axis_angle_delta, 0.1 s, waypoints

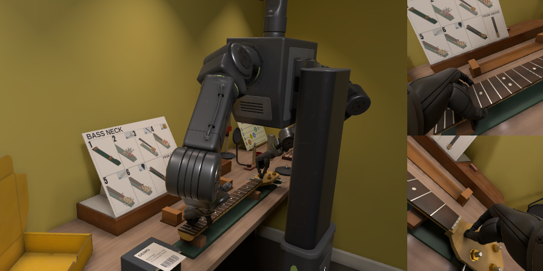R 218 -356 27, 0 -1 -100, 100 4 0, 0, tips 13 33 105, 14 44 105, 6 37 62, -8 34 56, -18 33 50. L 197 127 5, 2 -44 -90, -100 -5 0, 34, tips 12 -8 105, 12 -71 105, 5 -38 53, -8 -36 47, -18 -35 43. Base. Camera -350 892 525, 56 -79 -24, -81 -59 3

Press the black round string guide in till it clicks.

right position: 0.0 0.0 -0.4; rotation: 0.69 0.27 -0.68 0.7; gripper: 0.0; thumb: 0.0 0.4 0.0; index: 0.0 -0.5 -0.1; middle: 0.0 -0.1 -0.1; ring: 0.0 0.0 0.0; little: 0.0 0.0 -0.1
left position: 0.0 0.0 0.0; rotation: 0.36 -0.93 -0.12 0.4; gripper: 1.9; thumb: 0.1 -1.4 -0.1; index: 0.1 1.4 -0.1; middle: 0.0 0.0 0.0; ring: 0.0 0.0 0.0; little: 0.1 0.1 0.1
base: 0.0 0.0 0.0
